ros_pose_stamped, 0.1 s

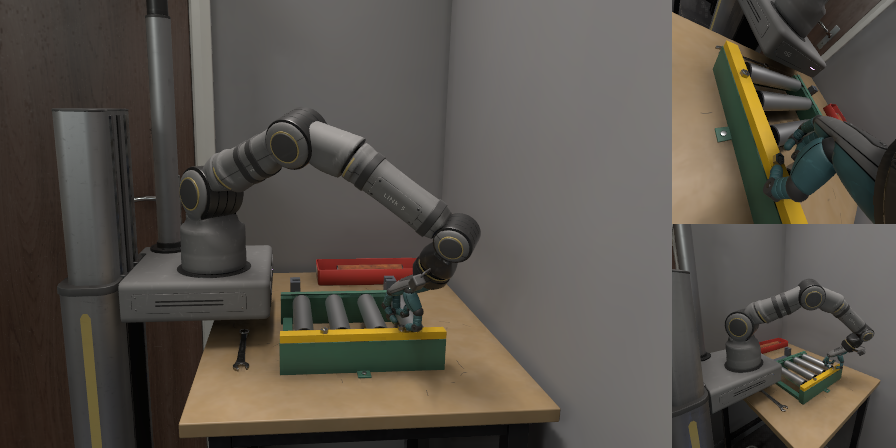R 415 -192 77, 0 0 -100, -51 86 0, 15, tips 14 20 91, 14 58 91, 5 37 62. Base. Camera 203 -1097 465, 10 97 -21, 100 -10 1
pose: {position: {x: 0.4151, y: -0.1920, z: 0.0773}, orientation: {x: -0.262, y: 0.965, z: -0.001, w: 0.001}}
gripper: {position: 0.0149}
thumb: {thumb_x: 0.0143, thumb_y: 0.0201, thumb_z: 0.0906}
index: {index_x: 0.0140, index_y: 0.0585, index_z: 0.0915}
middle: {middle_x: 0.0052, middle_y: 0.0367, middle_z: 0.0620}
base: {forward: 0.0000, left: 0.0000, turn_left: 0.000}

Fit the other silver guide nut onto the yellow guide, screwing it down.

pose: {position: {x: 0.4149, y: -0.1916, z: 0.0775}, orientation: {x: -0.286, y: 0.958, z: -0.001, w: -0.001}}
thumb: {thumb_x: 0.0142, thumb_y: 0.0201, thumb_z: 0.0906}
index: {index_x: 0.0143, index_y: 0.0594, index_z: 0.0915}
middle: {middle_x: 0.0052, middle_y: 0.0364, middle_z: 0.0614}
base: {forward: 0.0001, left: 0.0000, turn_left: 0.000}
